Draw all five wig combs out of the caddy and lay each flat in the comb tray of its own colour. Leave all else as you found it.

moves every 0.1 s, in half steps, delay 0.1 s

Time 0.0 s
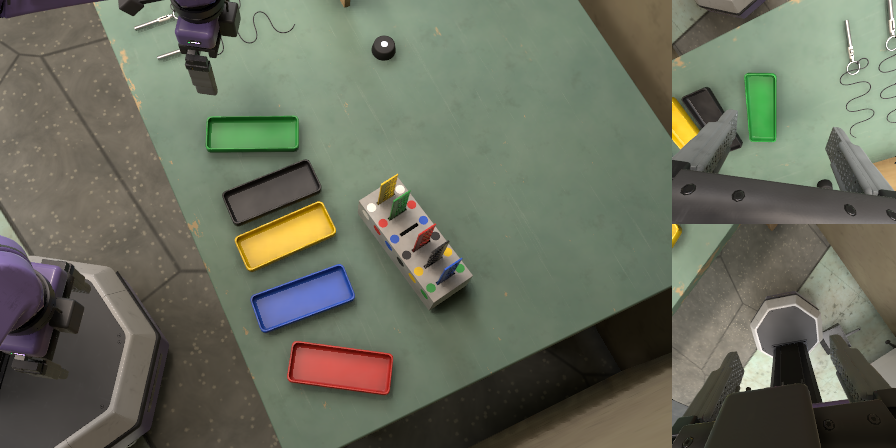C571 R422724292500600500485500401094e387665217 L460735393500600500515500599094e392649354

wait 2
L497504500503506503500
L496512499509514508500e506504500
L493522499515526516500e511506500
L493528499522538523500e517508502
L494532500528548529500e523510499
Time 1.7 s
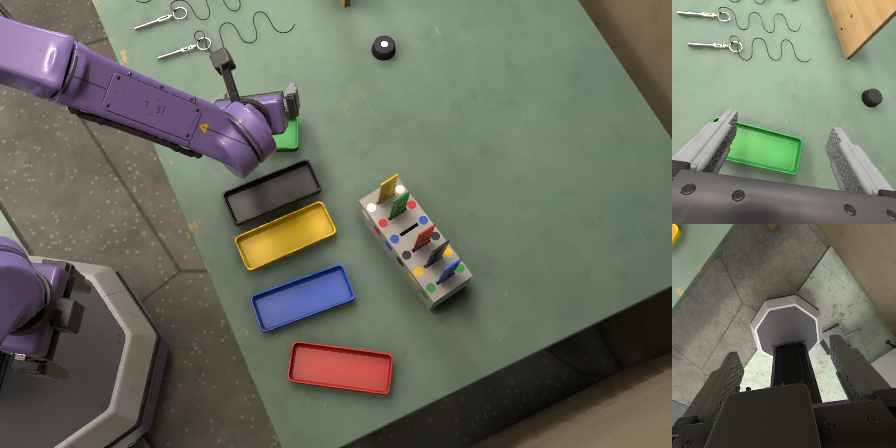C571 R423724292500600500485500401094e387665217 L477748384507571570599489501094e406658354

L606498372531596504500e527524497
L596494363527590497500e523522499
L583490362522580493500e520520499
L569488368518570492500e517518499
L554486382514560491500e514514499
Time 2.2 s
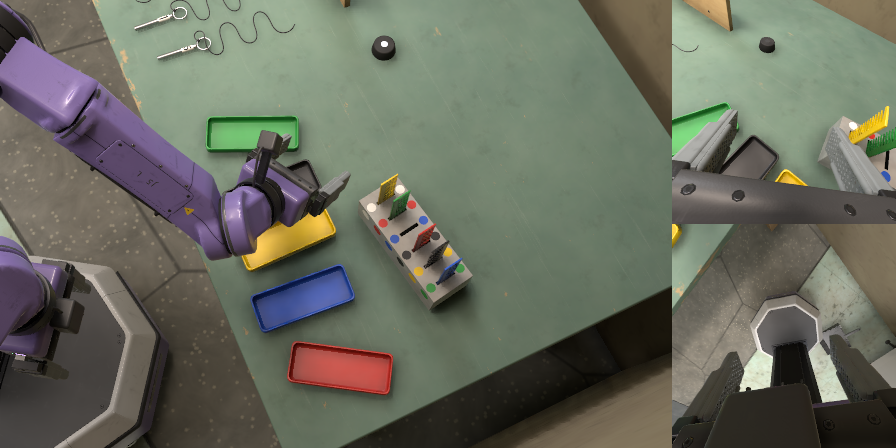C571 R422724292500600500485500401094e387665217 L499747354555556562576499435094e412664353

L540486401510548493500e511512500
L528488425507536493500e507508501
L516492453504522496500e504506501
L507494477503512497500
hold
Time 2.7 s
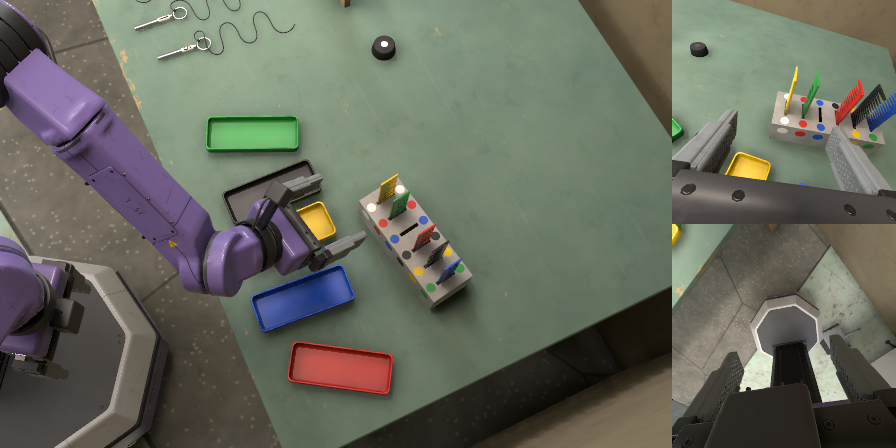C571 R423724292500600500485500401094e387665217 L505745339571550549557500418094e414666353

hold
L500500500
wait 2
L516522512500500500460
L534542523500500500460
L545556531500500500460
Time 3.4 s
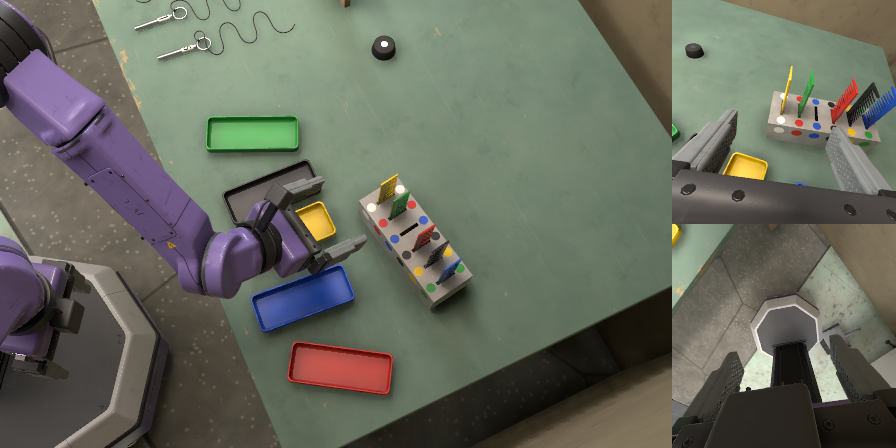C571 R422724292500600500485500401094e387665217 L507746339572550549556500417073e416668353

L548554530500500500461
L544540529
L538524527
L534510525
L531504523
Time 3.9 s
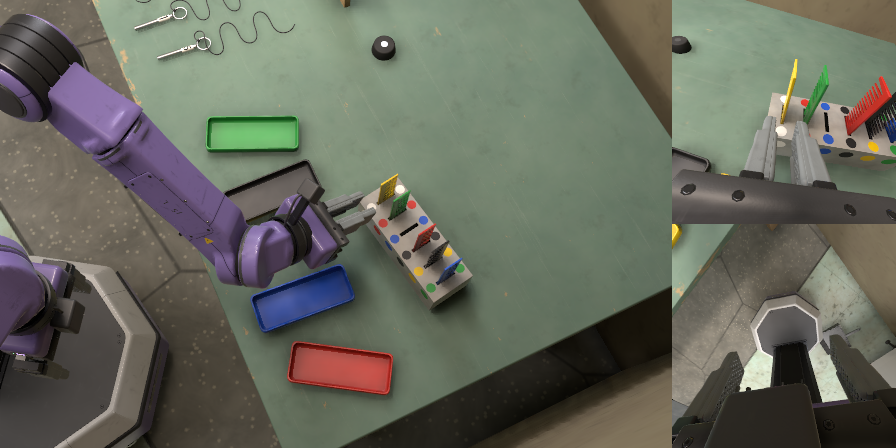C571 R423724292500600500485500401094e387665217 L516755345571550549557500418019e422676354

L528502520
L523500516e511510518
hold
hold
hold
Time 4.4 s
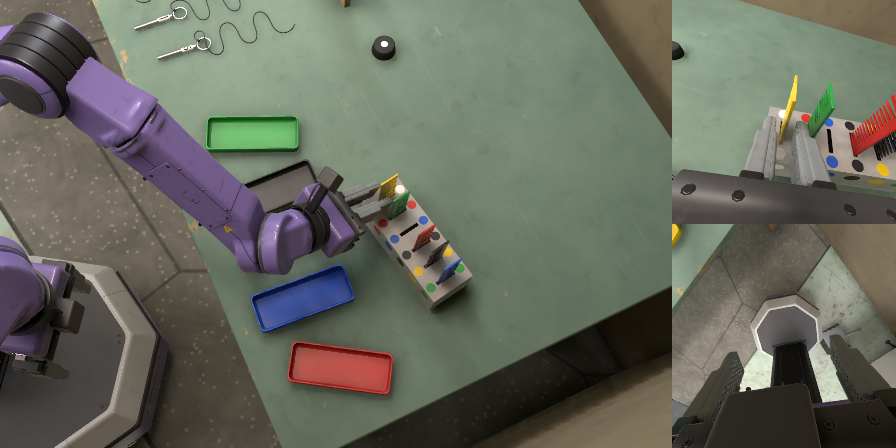C571 R423724292500600500485500401094e387665217 L521755349571550549556500417019e424678357

L500500500
hold
hold
L500500500500500500481
hold
hold
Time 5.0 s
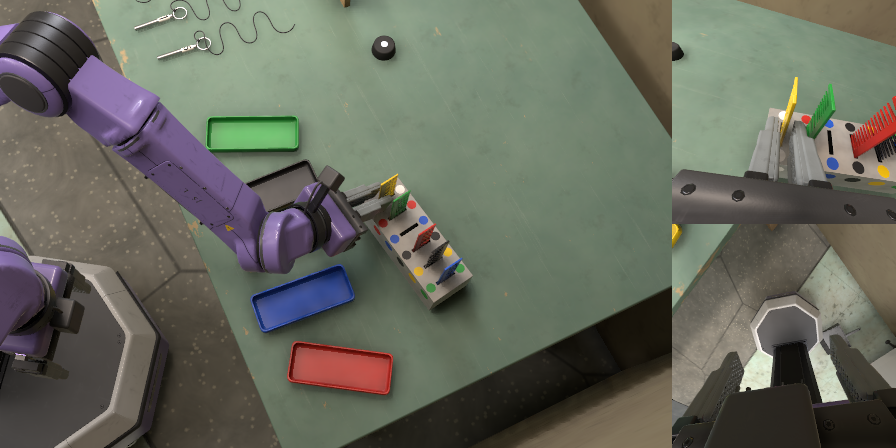C571 R423724292500600500485500401094e387665217 L521755349571550549556500417002e424678357

hold
L500494500
L500482500
L500466500
L500450500
L500436500
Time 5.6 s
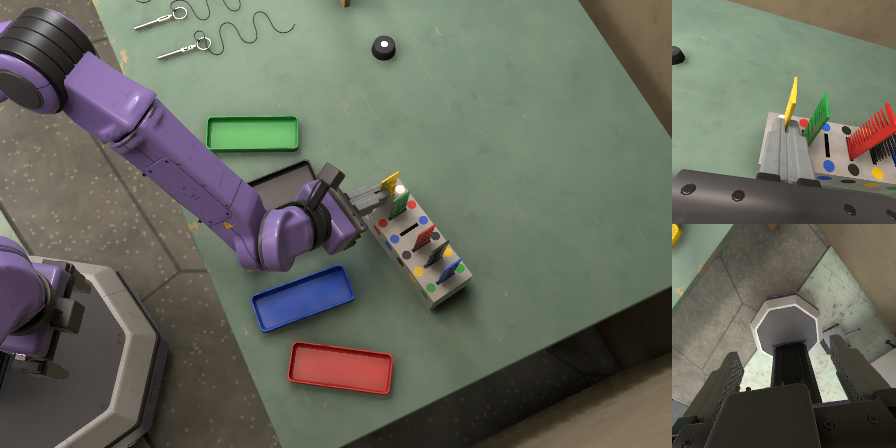C571 R423724292500600500485500401094e387665217 L521752349572550549556500417002e423677357

L500428500
L494436497494502503500
L483454492489506509500
L474472490479510516500e481466556
L468482487474516522500e484468577
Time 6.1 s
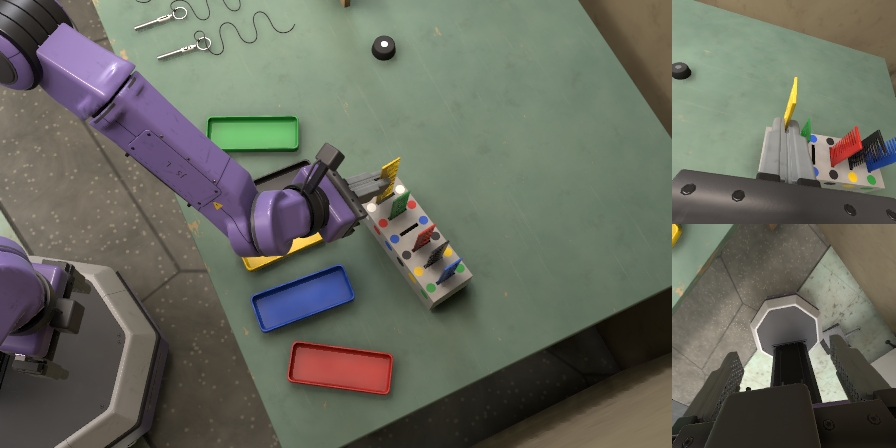C571 R423724292500600500485500401094e387665216 L519739348571555544554498416002e418668363

L467486489467518527500
L466486490466520528500
L464490492464520530500
L463492493464522530500
L463498493462522530500
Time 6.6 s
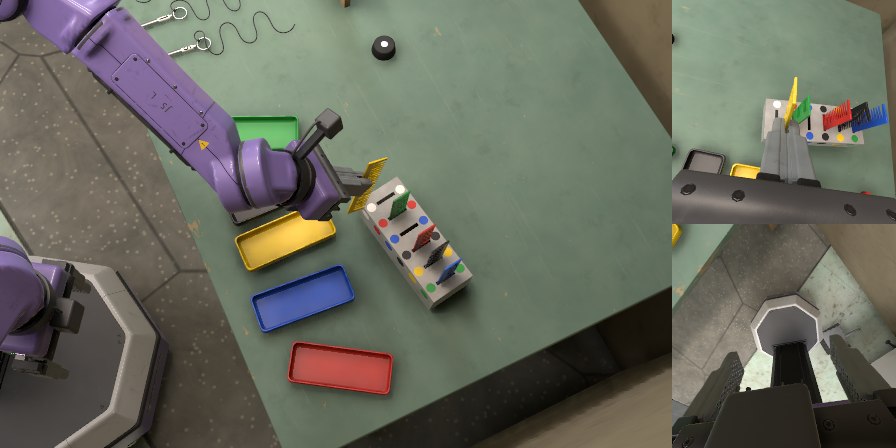C571 R422724292500600500485500401094e387665216 L512737345562576519543487411002e415664382

L462502495463522531500
L460508496463520531500
L460512496464520530500
L462516495464520530500
L462520495464520530500
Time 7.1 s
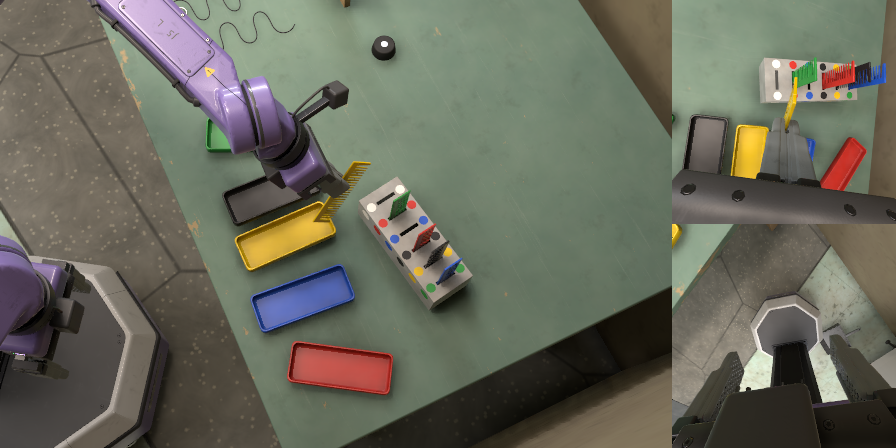C571 R423724292500600500485500401094e387665216 L504738344547588492535474410002e414669397

L462524495464520530500
L464528494464520530500
L464530494464522530500
L467532494463522531500
L467532494463520531500
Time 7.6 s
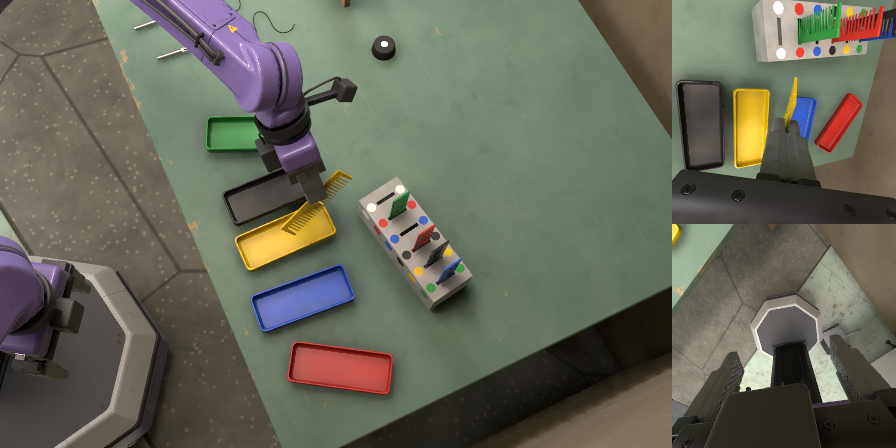C571 R422724292500600500485500401094e387665216 L496743343521590461528456415002e415682411

L470536494464520530500
L470536494464520530500
L471538493464520530500
L474538493464520530500
L477542493464520530500
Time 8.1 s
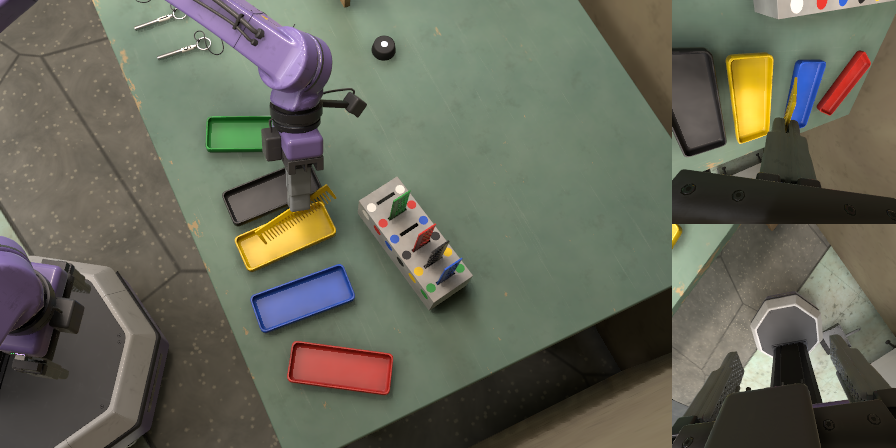C571 R422724292500600500485500401094e387665216 L489751341495578438528442424002e419694413

L481538494467518527500
L487532493473516521500
L493522496482510514500
hold
hold
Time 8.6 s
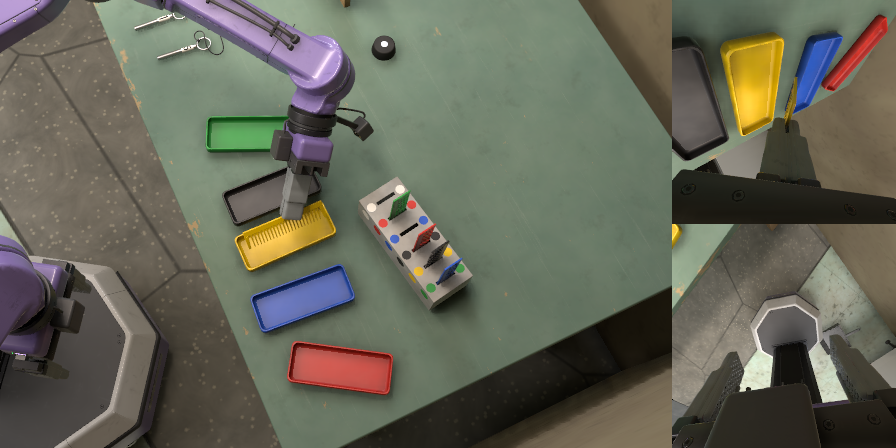C571 R423724292500600500485500401094e387665217 L487757340477564427530433432002e423703411

hold
L497522497500498500500
L496546496
L496562496500496500500
L497560497
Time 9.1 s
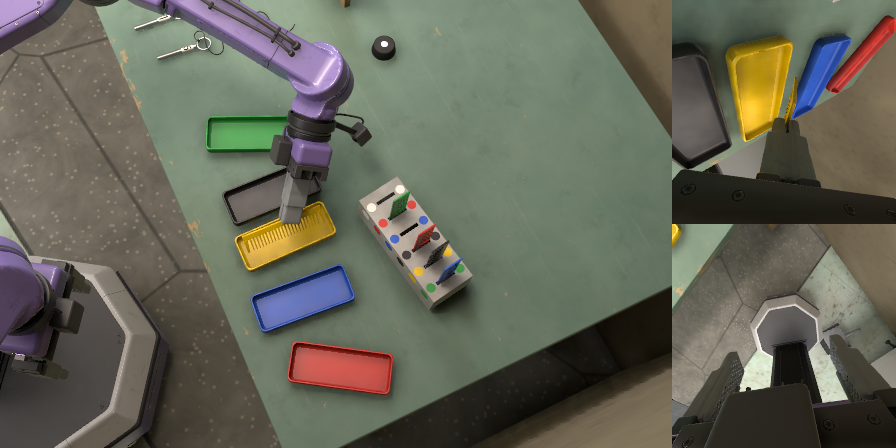C571 R422724292500600500485500401094e387665217 L486763340478564426531433433002e423705410

L499546499
L499532499
hold
hold
L500502500
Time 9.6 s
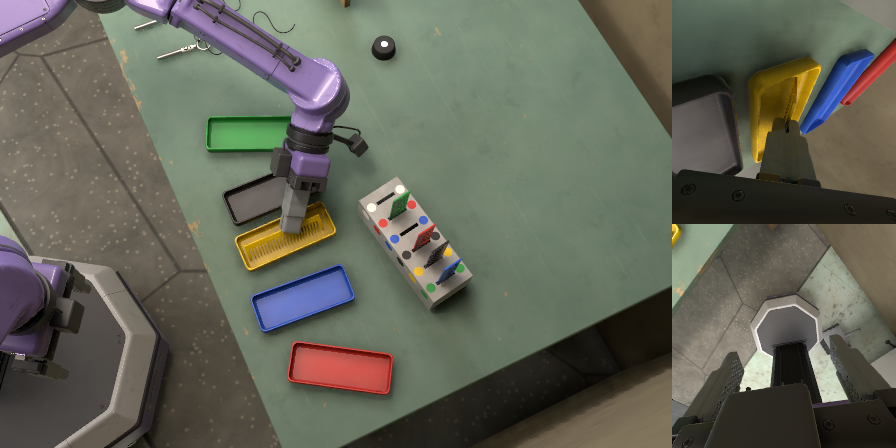C571 R423724292500600500485500401094e387665217 L486769340479564426531433433002e424708410

hold
hold
R496500475 L500500500500500500512
R492500449
R490500431 L497494506
R488500430 L495486509
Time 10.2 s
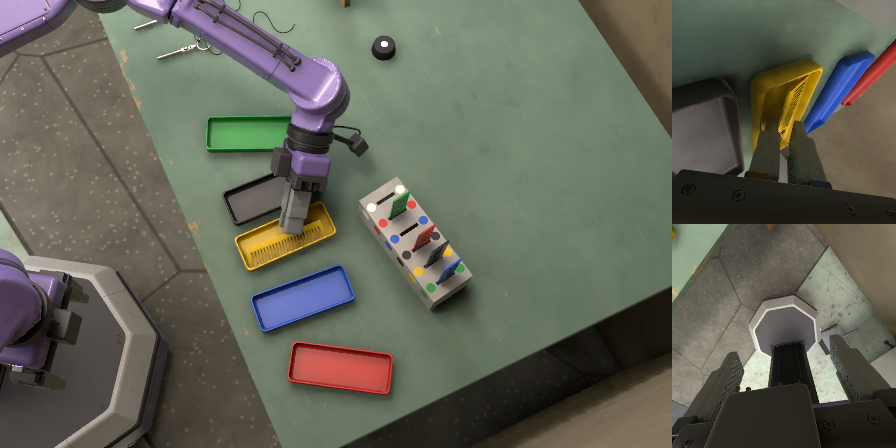C571 R422724288500600500485500401094e385666214 L486770340479564426531433433014e424708410

R491500451 L491474519
L488468525500498500500
L491466524497490503500
L497468519495482506500
L503472511492470509500
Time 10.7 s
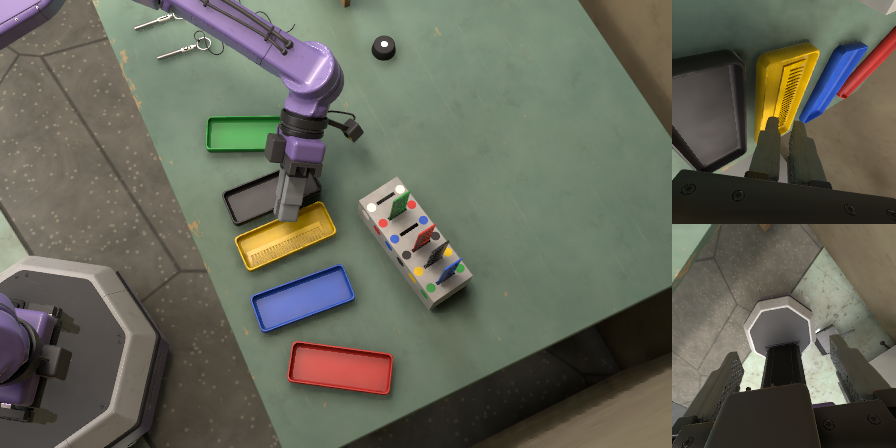C571 R421724280500600500486500401094e380668206 L485764344482563425535432435014e420705415

L509474505488462510505
L513476501486456512500
L517478499486456512500
L518480498486454512500e470504532
L521482495486454512500e469506531
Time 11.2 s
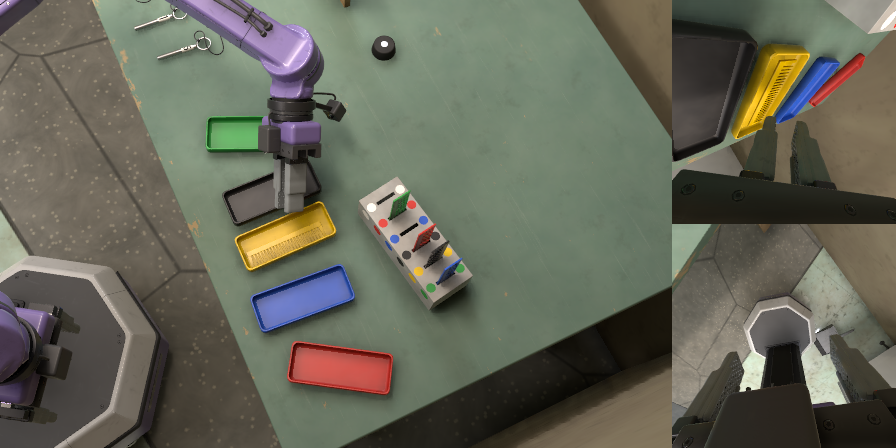C571 R421724280500600500485500401094e380668207 L487759345499556417555431453019e415704422

L520484493485454511500
L520484493485454511500
L521486492486454512500
L521486492485454513500
L522488491486454512500
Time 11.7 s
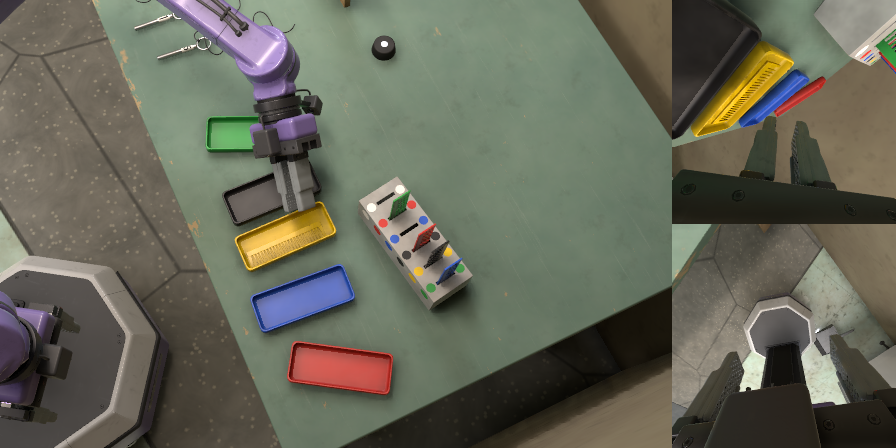C571 R421724280500600500485500401094e380668207 L491756343523548416573434481019e409705428

L521490489486454512500
L521490489485454511500
L521490489485454511500
L521490489485454511500
L521490486486456512500
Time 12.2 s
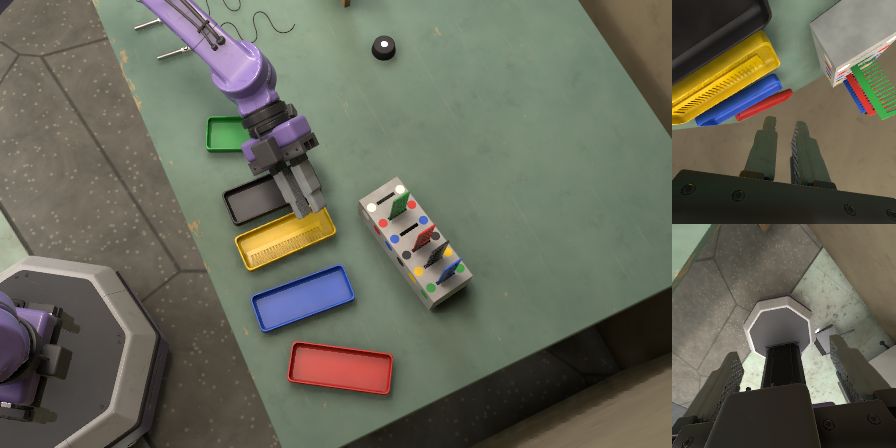C571 R421724280500600500485500401094e380668207 L496753341549542423579441517019e406703429

L521492486486456512500
L522490485486454512500
L522492485486454512500
L521492486486454512500
L521494486486454512500
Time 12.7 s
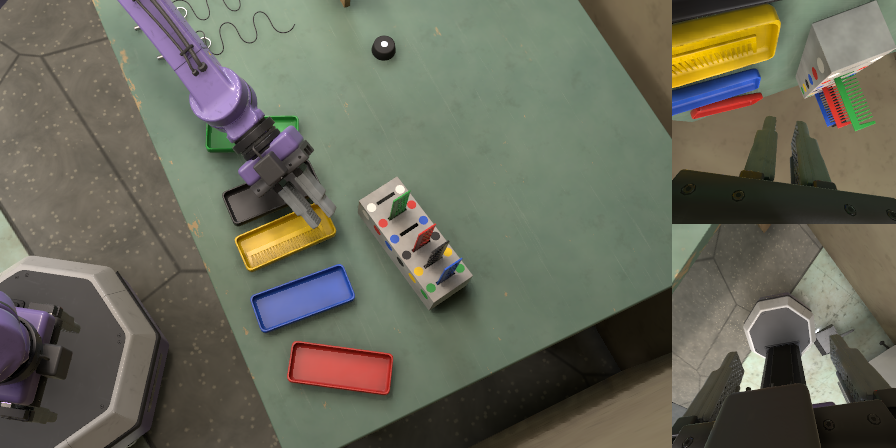C571 R421724280500600500485500401094e380668207 L501752338566540437574450545019e408696426

L521492486486454512500
L522492485486454512500
L521494484486454512500
L522494482488454513500e531460434
L522494482488454513500
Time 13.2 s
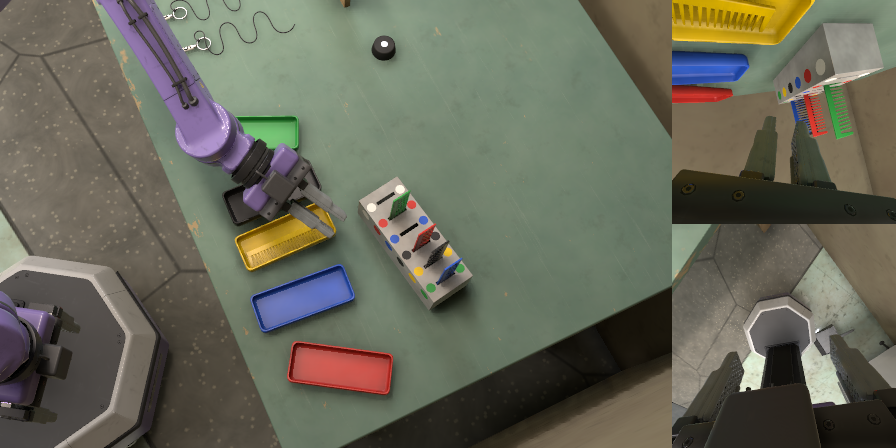C571 R421724280500600500485500401094e380668207 L505750335580542457558463572019e414685415

L523494483486454512500
L522496482486454512500
L523496483486454512500
L522494482486454512500
L523496483486454512500
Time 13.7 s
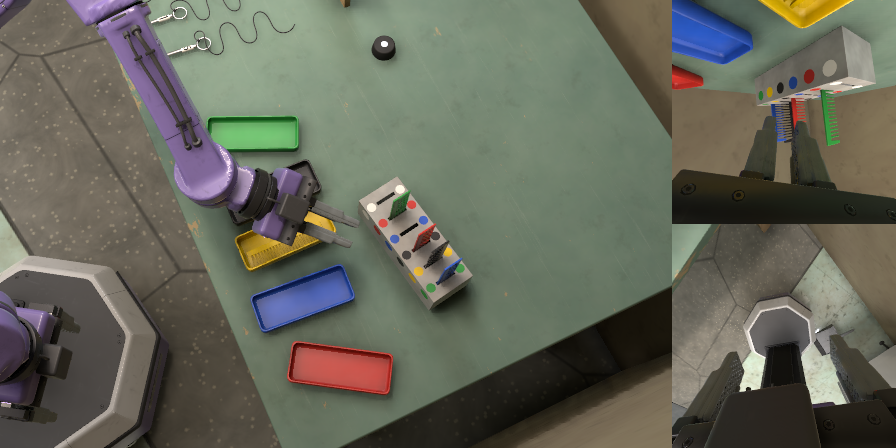C571 R421724280500600500485500401094e380667207 L511749331587547483530476592019e421678397

L525496482486454512500
L526496483486454512500
L526496483486454512500
L526498483486454512500
L526498483486454512500e520522434
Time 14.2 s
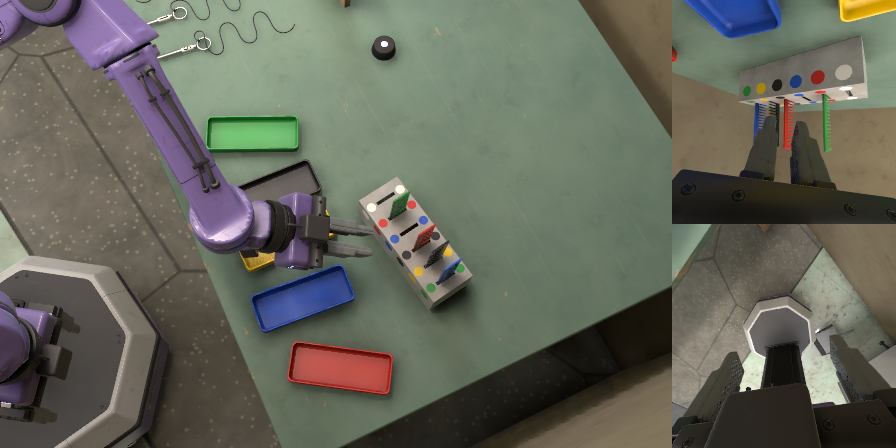C571 R421724280500600500485500401094e380667207 L516749328584553505502487599019e424677384

L526500486486454512500
L528502487486454512500
L528504490486456512500
L527504492486456512500
L527506495486456512500
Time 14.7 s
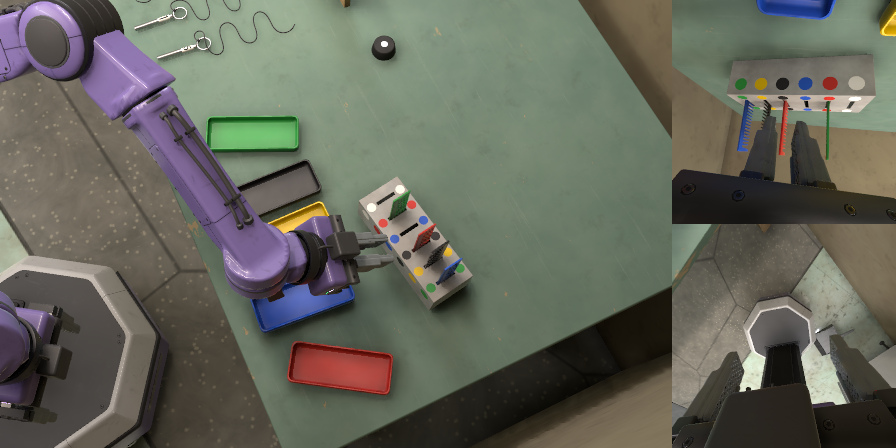C571 R421724280500600500485500401094e380668207 L522749325572563528467496594019e429685367

L525508499486456512500
L523508502488462510500
L516506504490472507500
L509504502494484503500
hold
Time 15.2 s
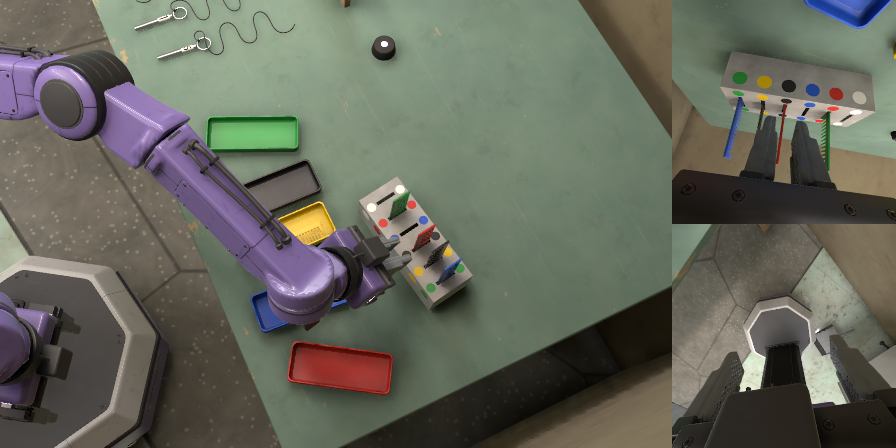C571 R421724280500600500485500401094e380668207 L526751325559571539445500583019e430695355

L500500500500498500500
hold
hold
hold
L516514512
L531528523
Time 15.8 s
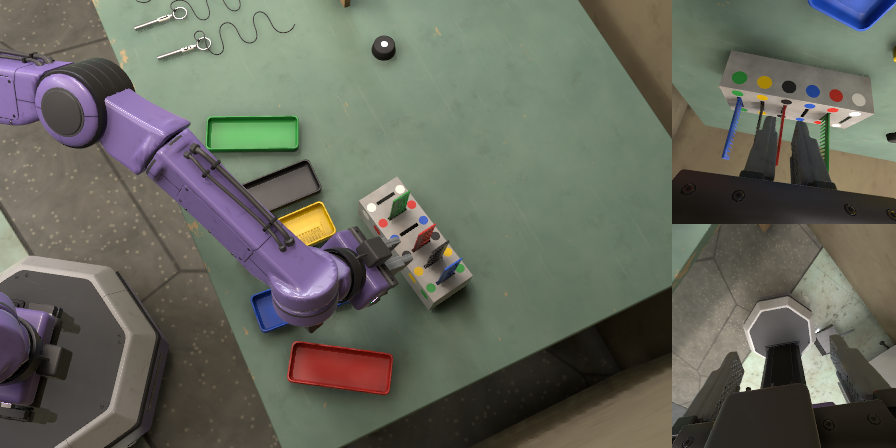C571 R421724280500600500485500401094e380668207 L526751325558571540444500583019e430696354

L539530528
L535520524
L522508515
hold
L501498501
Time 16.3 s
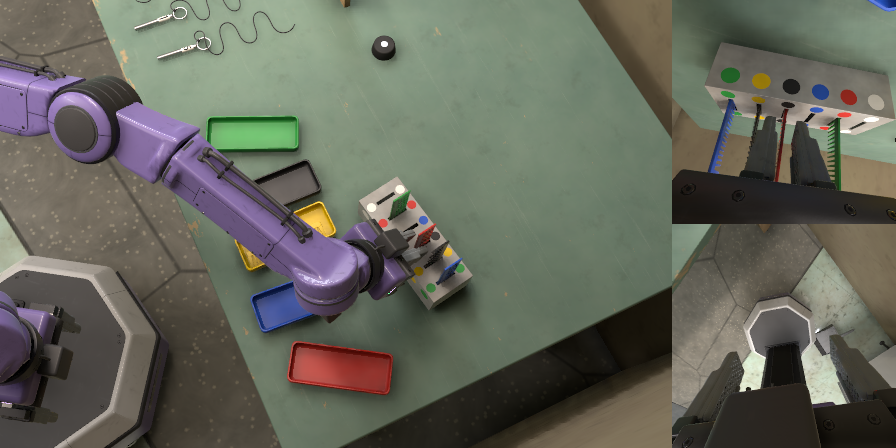C571 R421724280500600500485500401094e380668207 L533755330558571540444500583019e431703352

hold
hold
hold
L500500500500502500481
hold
